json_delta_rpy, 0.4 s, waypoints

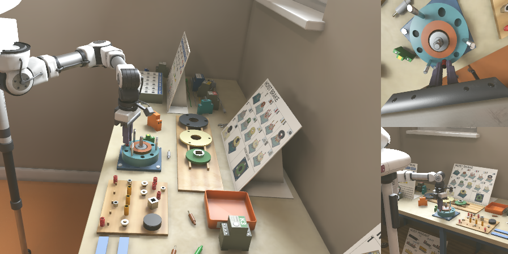R 634 -89 72, 0 0 -100, -36 -93 0, 11. Base. Camera 692 -1167 684, 13 88 -45, 99 -9 11

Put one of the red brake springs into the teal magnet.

{"arm": {"position": {"x": -0.1, "y": -0.1, "z": -14.2}, "rotation": {"roll": 0.0, "pitch": 0.1, "yaw": -0.5}, "grip": 0.09}}
